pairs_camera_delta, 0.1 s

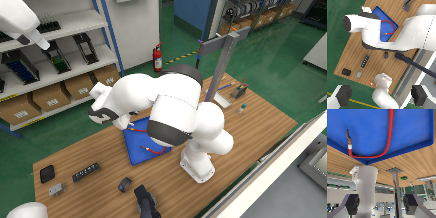R -176 57 843, 58 57 58, 18 -78 60, 60. L -303 -156 323, 26 45 85, 86 29 -42, 80. Camera 1666, 0 -61 -79

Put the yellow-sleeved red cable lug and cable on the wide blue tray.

R: position x=+3 y=-4 z=-9 rotation rx=-0.6 ry=+0.9 rz=-0.7 | L: position x=+0 y=+0 z=+0
